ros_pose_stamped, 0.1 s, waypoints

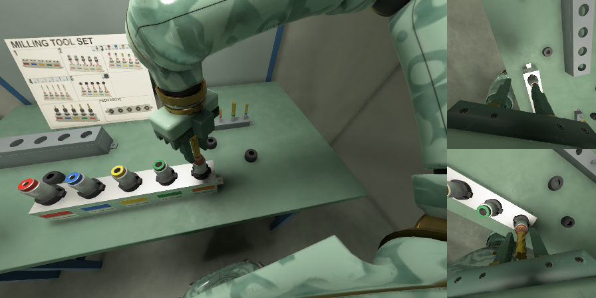R 404 -33 164, 0 0 -100, 57 -82 0, 33. L 431 394 248, 1 0 -100, 81 -59 0, 43. Base. Camera 194 -24 420, 59 -20 -78, -32 -95 0
right_pose: {position: {x: 0.4038, y: -0.0328, z: 0.1641}, orientation: {x: -0.955, y: -0.298, z: -0.001, w: 0.000}}
right_gripper: {position: 0.0332}
left_pose: {position: {x: 0.4311, y: 0.3943, z: 0.2485}, orientation: {x: 0.891, y: 0.454, z: 0.002, w: 0.002}}
left_gripper: {position: 0.0434}
base: {forward: 0.0000, left: 0.0000, turn_left: 0.000}

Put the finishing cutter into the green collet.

right_pose: {position: {x: 0.4040, y: -0.0328, z: 0.2140}, orientation: {x: -0.955, y: -0.298, z: 0.002, w: 0.001}}
left_pose: {position: {x: 0.4311, y: 0.3943, z: 0.2484}, orientation: {x: 0.891, y: 0.454, z: 0.002, w: 0.002}}
